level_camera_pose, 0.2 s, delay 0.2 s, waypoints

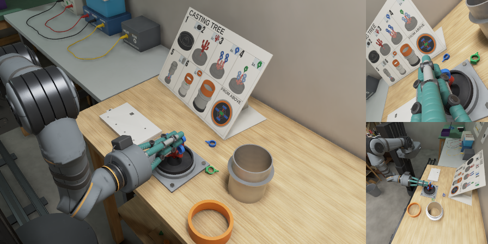R -13 587 605, 65 16 75, 75 6 -66, 13. Base. Camera 1575, 0 66 75, 100 -1 0
R497647401565516575575506434013 B500500500

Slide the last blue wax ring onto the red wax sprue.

R502644407542538583582444484013
